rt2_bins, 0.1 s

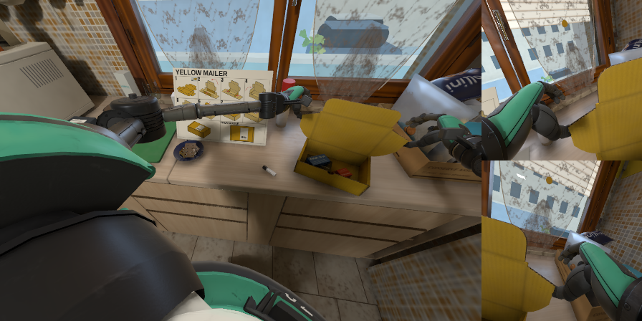R 701 -160 173, 48 45 -75, 85 -2 53, 55, tips 14 12 124, 24 82 126, 6 82 126, -10 40 67, -22 39 60. L 674 162 175, 56 -36 -75, -83 -18 -53, 55, tips 14 -12 124, 24 -82 126, 6 -83 126, -10 -40 66, -22 -39 60. Base. Head 34 46. Camera 83 45 499, 55 39 -74, 56 -83 -2

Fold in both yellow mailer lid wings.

0 122 130 127 128 128 128 105 128 128 128 128 128 128 128 128 128 128 128 128 128 128 128 123 125 127 128 128 128 105 128 128 128 128 128 128 128 128 128 128 128 128 128 128 128 128 128 128 128 128
